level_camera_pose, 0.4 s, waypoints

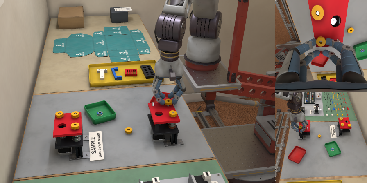R 102 581 975, 0 100 1, -100 0 -8, 21, tips 18 -19 147, 18 19 147, -18 12 146, -18 -12 145. Camera 1502, 0 50 87, 100 0 0
R525645494500600501400500492021t500500500i500500500m500500500r500500500

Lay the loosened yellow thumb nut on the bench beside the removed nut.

R523645493501600501418501442005t500516494i500478491m500484493r500516493
